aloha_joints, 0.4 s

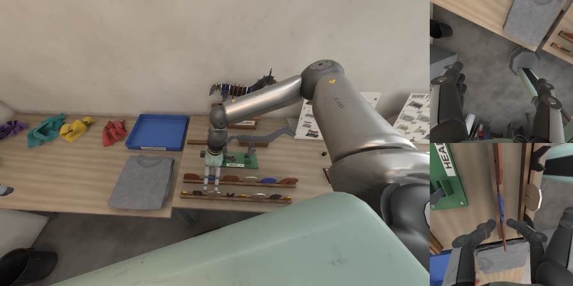R joints 92 29 -116 110 -59 0 7, 423 -89 119, -10 14 -98, -94 31 14, 18, tips 0 -19 145, 23 103 129, 0 17 146, -23 103 129. L joints 14 135 -4 125 -72 42 -146, 340 447 460, 0 0 -100, 0 -100 0, 126, tips 0 76 145, 23 -74 147, 0 -74 147, -23 -74 147. Torso joints 886. Base. Head -16 53. Camera 125 -17 754, 57 -17 -80, -28 -96 0
[0.250, 2.357, -0.074, 2.177, -1.254, 0.740, -2.545, 1.00, 0.000, 0.076, 0.145, 0.023, -0.074, 0.147, 0.000, -0.074, 0.147, -0.023, -0.074, 0.147, 1.597, 0.513, -2.029, 1.924, -1.024, -0.001, 0.127, 0.14, 0.000, -0.019, 0.145, 0.023, 0.103, 0.129, 0.000, 0.017, 0.146, -0.023, 0.103, 0.129, 0.886, 0.000, 0.000, 0.000, -0.281, 0.931]

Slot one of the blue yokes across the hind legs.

[0.251, 2.356, -0.076, 2.177, -1.254, 0.740, -2.546, 1.00, 0.000, 0.076, 0.145, 0.023, -0.074, 0.147, 0.000, -0.074, 0.147, -0.023, -0.074, 0.147, 1.569, 0.490, -2.031, 1.908, -1.009, -0.024, 0.130, 0.15, 0.000, -0.019, 0.145, 0.023, 0.103, 0.130, 0.000, 0.018, 0.146, -0.023, 0.103, 0.130, 0.886, 0.000, 0.000, 0.000, -0.279, 0.930]
